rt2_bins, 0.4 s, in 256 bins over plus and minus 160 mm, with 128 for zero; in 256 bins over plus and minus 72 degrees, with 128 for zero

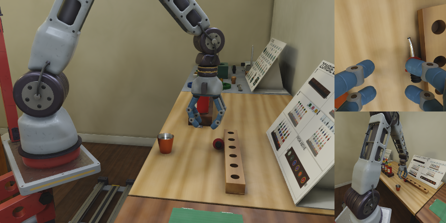R 737 -198 81, 0 -2 -100, 59 -81 1, 36, tips 18 -26 146, 18 26 147, -18 26 146, -18 -26 146. Base. Camera 148 -830 400, 54 78 -31, 82 -57 -1

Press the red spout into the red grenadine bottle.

0 129 128 128 128 128 134 182 128 128 128 128 128 128 128 128 128 128 128 128 128 128 128
